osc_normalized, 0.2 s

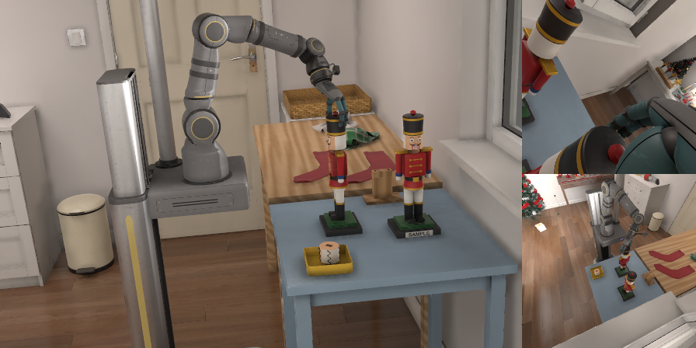R 447 2 337, 0 0 -100, 35 -94 0, 62, tips 12 2 104, 18 76 105, 4 76 105. Base. Camera 139 -1852 822, 4 95 -32, 99 -7 -8

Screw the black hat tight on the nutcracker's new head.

[-0.006, 0.005, 0.002, 0.002, 0.010, 0.621, -0.53, 0.000, 0.000, 0.000, 0.000, 0.000, 0.000, 0.000, 0.000, 0.000, 0.000, 0.000, 0.000]
